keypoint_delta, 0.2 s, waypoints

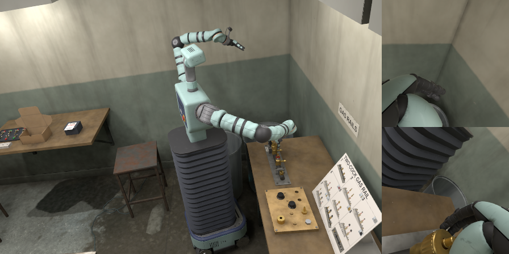R 348 1204 1570, 0 100 0, -61 0 79, 46, tips 13 10 105, 18 68 106, 4 68 106. L 245 689 2017, 76 53 -37, -20 -36 -91, 81, tips 13 10 103, 18 -89 104, 3 -89 105. Base. Camera 1287, -8 53 85, 99 16 0

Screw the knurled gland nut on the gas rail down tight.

R501501500522500522475500479t500499500m500500500 L500501502501499499501499499 B500500500
